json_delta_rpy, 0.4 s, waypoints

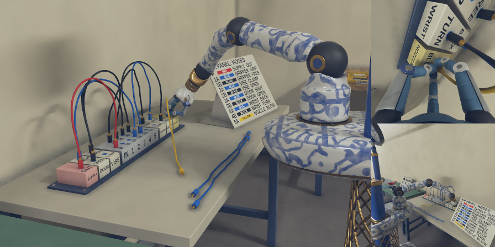R 668 -403 69, 62 -2 -78, 77 -15 62, 1, tips 0 2 138, 12 3 145, -10 6 145. Base. Camera 110 1279 530, 27 -92 -27, -96 -27 -3

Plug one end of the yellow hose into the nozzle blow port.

{"arm": {"position": {"x": -0.6, "y": -0.1, "z": -0.4}, "rotation": {"roll": 0.1, "pitch": 1.0, "yaw": -0.1}, "grip": 0.00, "thumb": {"thumb_x": 0.0, "thumb_y": -4.5, "thumb_z": 2.0}, "index": {"index_x": -17.0, "index_y": -6.1, "index_z": -12.0}, "middle": {"middle_x": 14.0, "middle_y": -8.5, "middle_z": -11.0}}, "base": {"forward": 0.1, "left": 0.0, "turn_left": 0.0}}
